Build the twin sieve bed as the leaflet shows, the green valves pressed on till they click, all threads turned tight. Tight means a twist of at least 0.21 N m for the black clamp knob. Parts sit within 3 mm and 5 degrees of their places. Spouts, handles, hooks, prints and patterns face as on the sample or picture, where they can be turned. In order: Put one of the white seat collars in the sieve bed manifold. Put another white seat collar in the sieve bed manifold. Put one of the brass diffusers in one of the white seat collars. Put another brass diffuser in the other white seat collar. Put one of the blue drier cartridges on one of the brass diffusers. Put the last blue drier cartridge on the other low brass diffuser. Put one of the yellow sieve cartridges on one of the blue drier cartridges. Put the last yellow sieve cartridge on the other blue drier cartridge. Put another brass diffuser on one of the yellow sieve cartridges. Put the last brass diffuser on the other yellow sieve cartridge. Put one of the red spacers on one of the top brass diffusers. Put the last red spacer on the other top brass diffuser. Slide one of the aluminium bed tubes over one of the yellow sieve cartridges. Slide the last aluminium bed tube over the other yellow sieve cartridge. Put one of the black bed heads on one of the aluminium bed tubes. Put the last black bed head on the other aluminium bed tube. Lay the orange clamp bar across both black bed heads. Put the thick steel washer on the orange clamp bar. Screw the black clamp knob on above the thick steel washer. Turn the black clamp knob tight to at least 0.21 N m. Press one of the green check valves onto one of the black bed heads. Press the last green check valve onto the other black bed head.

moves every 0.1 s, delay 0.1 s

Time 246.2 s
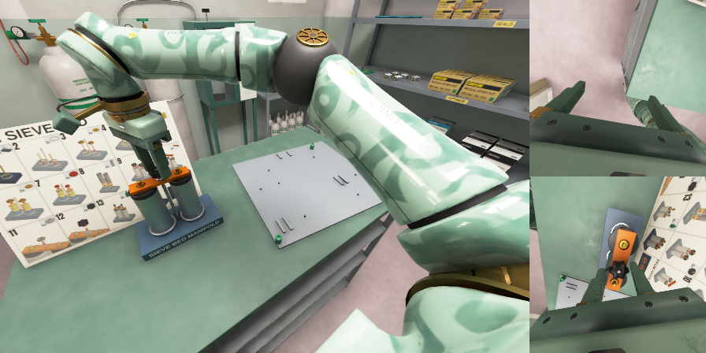C541 R447569331501600500405501532043e518517323 L373563237500600500583500555110e381524167 E466540

R500500500500442500500
R500499499500442500500
R501499499500442500500
R501499500500447500500
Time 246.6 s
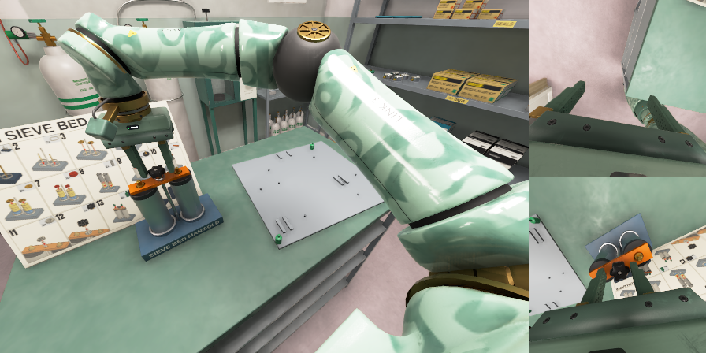C541 R447569331500600500413501451043e518515322 L373563237500600500583500555110e381524167 E466540

R500500500500468500500
R500500500500488499500
hold
R501499499500500500460
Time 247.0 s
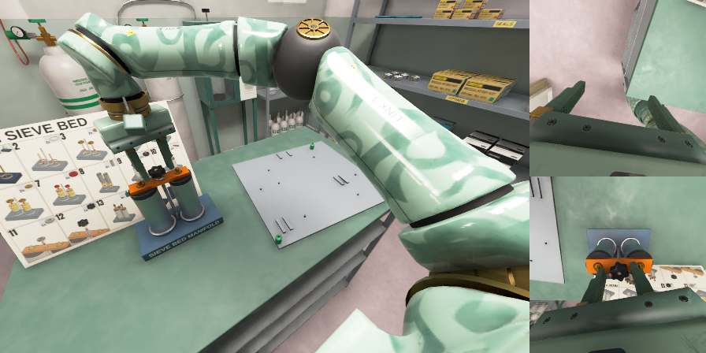C541 R447570331501600500431501428041e518515321 L373563237500600500583500555110e381524167 E466540

R501499500500501500460
R501499501500501500472
hold
R502499501500505500500
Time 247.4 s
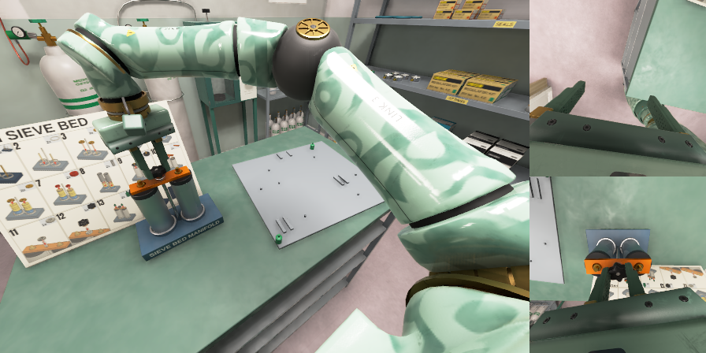C541 R446570331501600500431501428027e518515322 L373563237501600500583500555110e381524168 E466540

R502499501500524500500
R502499501500543500500
R502499501500552500500e500506503
R502499502500554500500
